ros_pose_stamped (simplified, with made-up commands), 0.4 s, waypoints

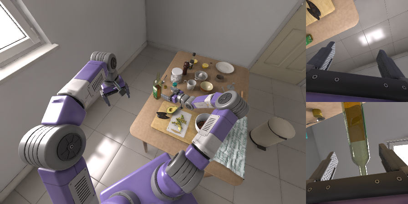R 516 -435 166, 92 21 -34, -22 98 -1, 94. L 452 -69 393, 0 0 -100, 0 100 0, 94. Camera 33 -36 905, 50 -28 -82, -49 -87 0
right_pose: {position: {x: 0.5157, y: -0.4345, z: 0.1659}, orientation: {x: -0.092, y: 0.813, z: 0.062, w: 0.572}}
right_gripper: {position: 0.0940}
left_pose: {position: {x: 0.4520, y: -0.0691, z: 0.3934}, orientation: {x: -0.001, y: 1.000, z: 0.000, w: 0.000}}
left_gripper: {position: 0.0940}

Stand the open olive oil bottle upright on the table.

finished: true
